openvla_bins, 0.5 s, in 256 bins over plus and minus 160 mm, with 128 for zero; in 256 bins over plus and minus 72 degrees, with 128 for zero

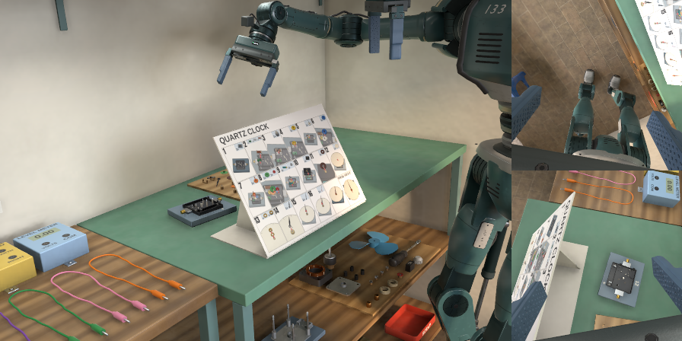R -34 -217 1328, -36 91 -18, -91 -30 28, 110. L 253 -238 1034, 5 95 32, -11 -31 94, 110. Base. Camera 571, -5 -95 -32

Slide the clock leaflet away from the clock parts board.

172 144 145 117 169 83 255 128 128 128 128 128 128 255 128 128 128
